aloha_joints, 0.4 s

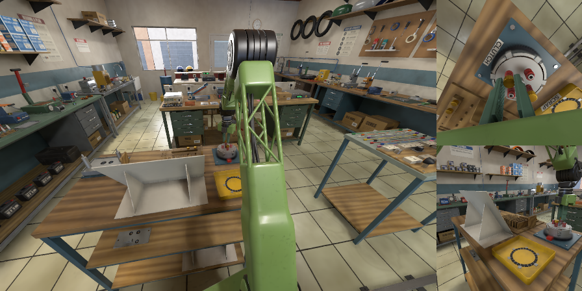R joints 16 33 100 0 48 35, 811 -214 98, 0 0 -100, -77 -64 0, 20. Torso joints 540. Base. Head -22 32. Camera 23 162 623, 78 -31 -54, -37 -93 0
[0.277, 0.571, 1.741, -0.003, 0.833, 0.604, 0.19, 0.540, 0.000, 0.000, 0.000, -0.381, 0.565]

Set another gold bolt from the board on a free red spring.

[0.277, 0.573, 1.742, -0.001, 0.829, 1.270, 0.00, 0.540, 0.000, 0.000, 0.000, -0.381, 0.565]
